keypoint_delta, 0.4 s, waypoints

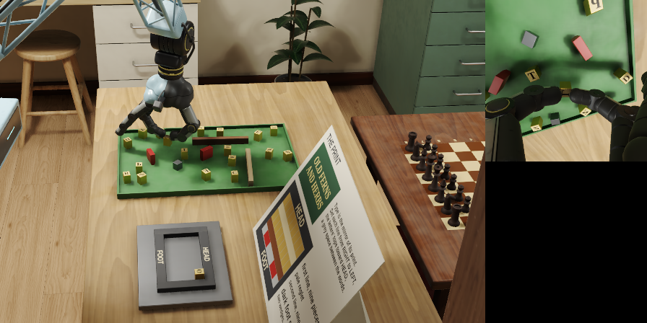R -158 983 1609, -7 100 2, -96 -7 27, 10, tips 0 -19 158, 30 114 166, 0 15 160, -30 115 165. Camera 1030, 2 55 84, 100 -3 0

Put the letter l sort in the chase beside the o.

R506462462491499501514501503t500505498i500487508m500493497r500491506
